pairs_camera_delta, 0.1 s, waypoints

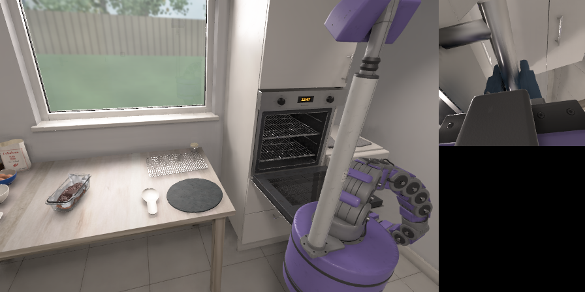R 764 380 1383, -40 -23 89, 2 97 26, 26. Base. Camera 1649, 4 -90 -43

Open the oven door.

position x=-4 y=+9 z=+5 rotation rx=+0.5 ry=+0.7 rz=+0.6 grip=-26 | base forward=+0 left=+0 turn_left=+0.0
